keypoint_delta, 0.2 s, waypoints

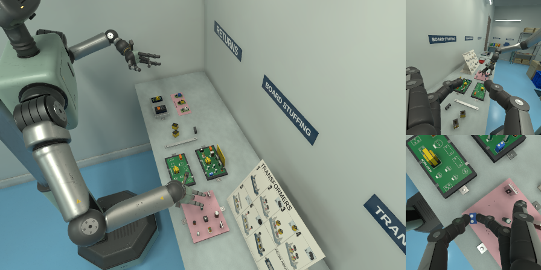R -86 1050 582, 11 91 39, 97 -1 -24, 8, tips 0 -14 145, 23 83 144, 0 11 147, -23 84 143. L -315 715 1154, 62 9 -78, -78 1 -62, 39, tips 0 29 145, 23 -99 132, 0 -28 146, -23 -99 132. Base. Camera 1125, 0 73 68, 100 0 0

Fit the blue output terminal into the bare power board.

R463501550549500488526500477t500508497i500504497m500486494r500504498 L500500500496500497503500503t500501500i500496496m500500500r500496496 B500500500
